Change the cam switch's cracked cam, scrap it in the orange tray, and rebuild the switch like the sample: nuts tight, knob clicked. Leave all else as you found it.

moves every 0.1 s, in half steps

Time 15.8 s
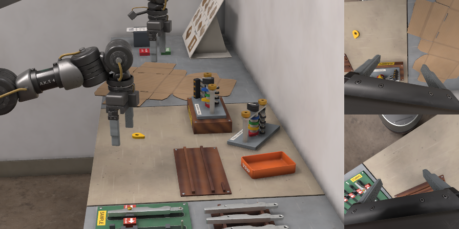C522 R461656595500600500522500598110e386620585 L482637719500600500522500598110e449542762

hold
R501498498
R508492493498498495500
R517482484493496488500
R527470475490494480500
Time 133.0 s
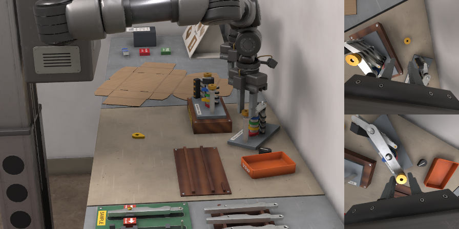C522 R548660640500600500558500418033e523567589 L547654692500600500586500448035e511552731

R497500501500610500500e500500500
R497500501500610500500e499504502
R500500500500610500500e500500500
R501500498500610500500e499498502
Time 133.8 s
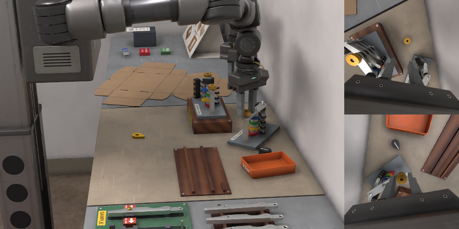C522 R548660640500600500415500448033e523567589 L547654692500600500586500448035e511552731

R500500500500610500500e500498500
R500500500500612500500e500500500
R500500500500612500500e500496500
R500500500500610500500
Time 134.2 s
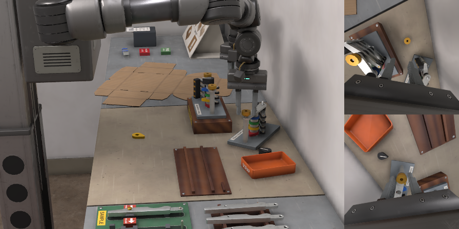C522 R548660640500600500404500527033e523567589 L547654692500600500586500448035e511552731

R498498499500610500500e499502502
R498500499500610500500
R500500500500600500500e500500500
R500502500500582500500e500494500
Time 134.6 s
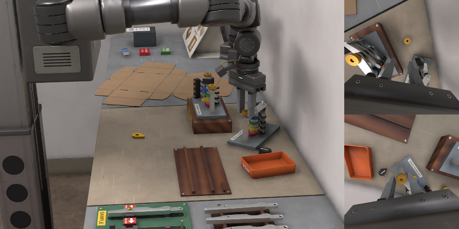C522 R548660640500600500451500587033e523568589 L547654692500600500586500448035e511553731

R500498500500556500500
R497498501500526500500
R500500500500508500500
hold
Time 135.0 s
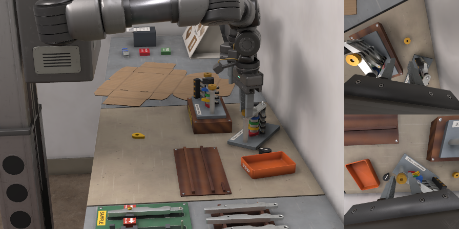C522 R548660640500600500475500597033e523568589 L547654692500600500586500448035e511553731

hold
hold
R500498500500498500487
hold
R500500500500500500500
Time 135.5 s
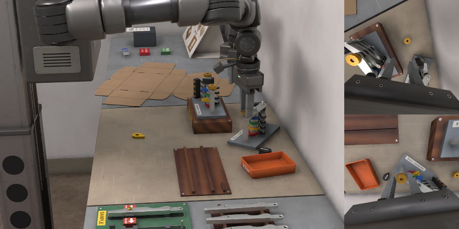C522 R548660640500600500474500597026e523568589 L547654692500600500586500448035e511553731

hold
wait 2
R498500499500496500500
R498500499500472500490
R498500499500444500500
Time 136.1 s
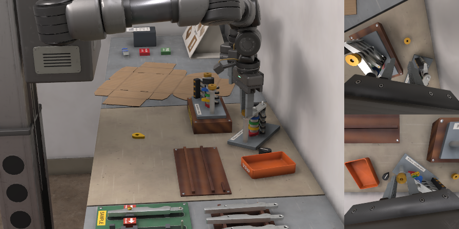C522 R548660640500600500467500594026e523568589 L547654692500600500586500448035e511553731

R498500499500418500500
R498500499500400500500e497474507
R498500499500390500500
R498500499500388500500
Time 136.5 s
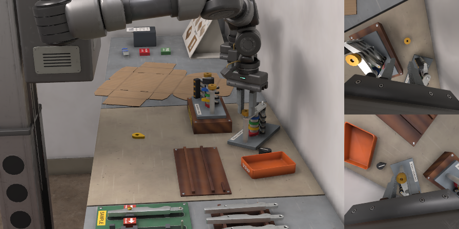C522 R548660640500600500415500552025e522563591 L547654692500600500586500448035e511553731

R500500500499388502500e493468514
R500500500499390502500
R500500500500390500500
R500500500500390500500e497488507
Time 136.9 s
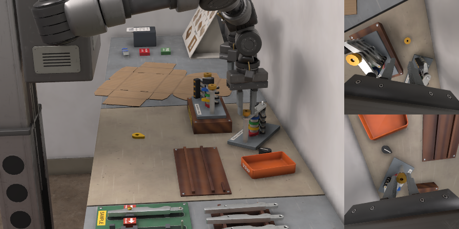C522 R548660640500600500404500473025e521557594 L547654692500600500586500448035e511552731

R500500500499388502500e499498502
R500500500500390500500e502506496
R500500500500390500500
R500500500500390500500e500502504
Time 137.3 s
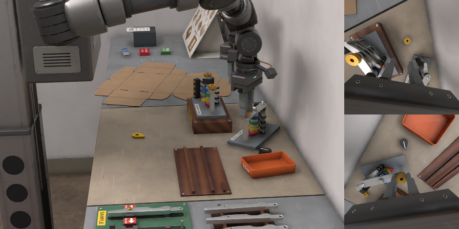C522 R548659640500600500454500411025e521557594 L547654692500600500586500448035e511553731

R500500500500388500500e501504503
R500500500500390500500e500500500
R500500500500390500500e500502504
R500500500500390500500e501504503
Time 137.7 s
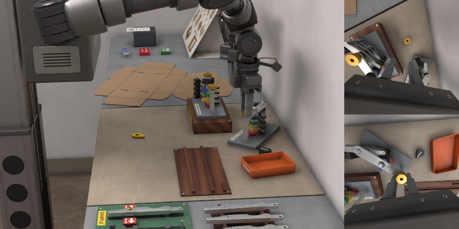C522 R548659640500600500533500406025e521557594 L547654692500600500586500448035e511552731

R500500500500390500500e500500500
R500500500500390500500e499498502
R500500500500390500500e499498502
R500500500500388500500e500500500
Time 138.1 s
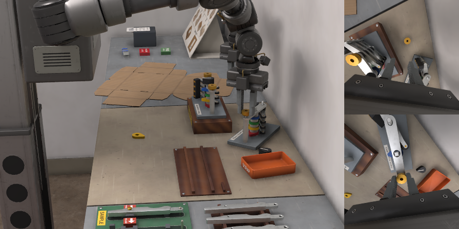C522 R548659640500600500592500460025e521557594 L547654692500600500586500448035e511552731

R500500500500390500500e500500500
R500500500500390500500e500500500
R500500500500390500500e500500500
R500500500500388500500e500500500
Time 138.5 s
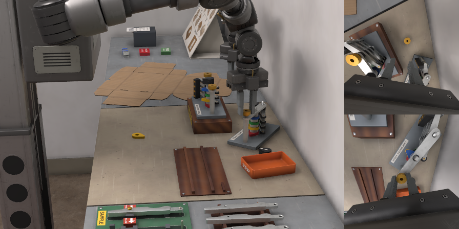C522 R548659640500600500592500539025e521557594 L547654692500600500586500448035e511552731

R500498500500390500500
R500498500500392500500
R500496500500408500500
R497496501500428500500
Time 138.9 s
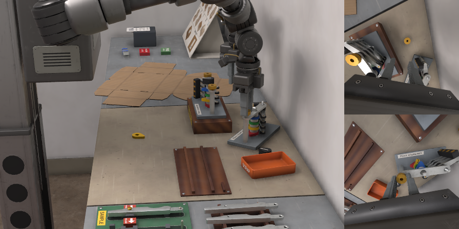C522 R548659640500600500540500592025e520553597 L547654692500600500586500448035e511552731

R498496499500458500500
R500500500
R500500500
hold
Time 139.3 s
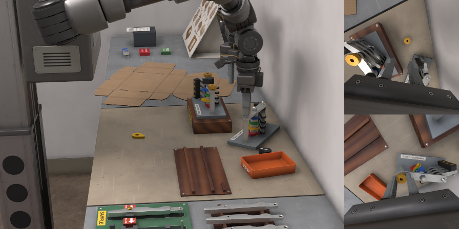C522 R548659640500600500522500598025e519552598 L547654692500600500586500448035e511552731

hold
R500494500
R498486499
R496480500
R493478501500502500500
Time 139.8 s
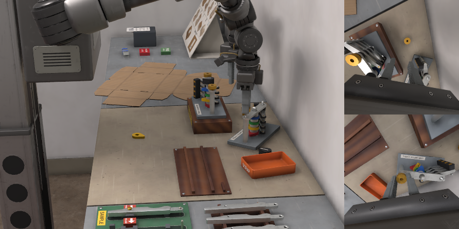C522 R548657640500600500522500598025e519550597 L547654692500600500586500448035e511552731

R480484504500504500500 L502500492
R464494505500506500500 L506500483
R446502508500510500500 L511500468
R430512511502514501500 L518500453
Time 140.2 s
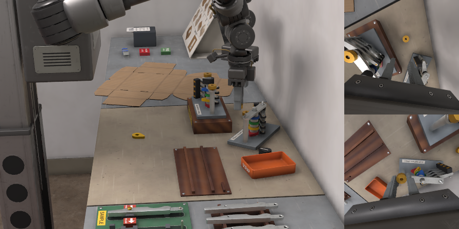C522 R540655641500600500527500596025e518547596 L548654688500600500586500448035e512553728

R416532514500516500500 L524502436
R407550514499516502500 L530502421500502500500
R409558515499516502500 L531504415
R414560515502516501500 L533502416
